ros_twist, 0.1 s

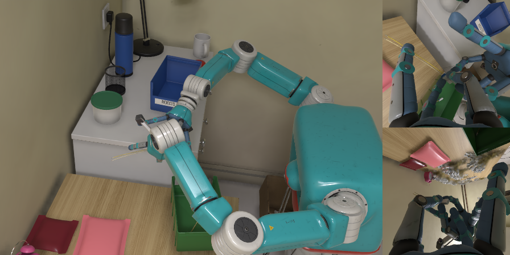R 558 82 256, 32 82 -47, -43 57 70, 24, tips 0 -19 123, 95 0 110, 0 19 123, -95 0 110. L 573 104 254, 18 -65 -74, 14 -73 67, 6, tips 0 9 123, 78 0 121, 0 -10 123, -80 0 121. Camera 439 1081 1068, 4 -80 -59, -99 -11 9

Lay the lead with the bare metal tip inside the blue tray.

right_twist: {linear: {x: 0.009, y: 0.017, z: -0.018}, angular: {x: 0.00, y: 0.00, z: 0.00}}
right_gripper: {position: 0.024}
right_thumb: {thumb_x: 0.000, thumb_y: 0.000, thumb_z: 0.000}
right_index: {index_x: 0.000, index_y: 0.000, index_z: 0.000}
right_middle: {middle_x: 0.000, middle_y: 0.000, middle_z: 0.000}
right_ring: {ring_x: 0.000, ring_y: 0.000, ring_z: 0.000}
left_twist: {linear: {x: 0.000, y: 0.000, z: 0.000}, angular: {x: 0.00, y: 0.00, z: 0.00}}
left_gripper: {position: 0.000}
left_thumb: {thumb_x: 0.000, thumb_y: 0.000, thumb_z: 0.000}
left_index: {index_x: 0.000, index_y: 0.000, index_z: 0.000}
left_middle: {middle_x: 0.000, middle_y: 0.000, middle_z: 0.000}
left_ring: {ring_x: 0.000, ring_y: 0.000, ring_z: 0.000}
